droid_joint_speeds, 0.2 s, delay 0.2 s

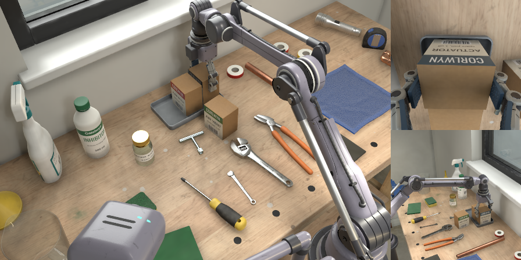R joints 6 50 100 0 90 -96, 621 -64 953, 0 0 -100, -100 0 0, 74. Camera -151 469 1768, 57 -36 -74, -58 -82 -4

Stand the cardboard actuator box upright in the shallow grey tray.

[0.00, 0.01, 0.02, 0.00, 0.00, 0.00, 0.33]
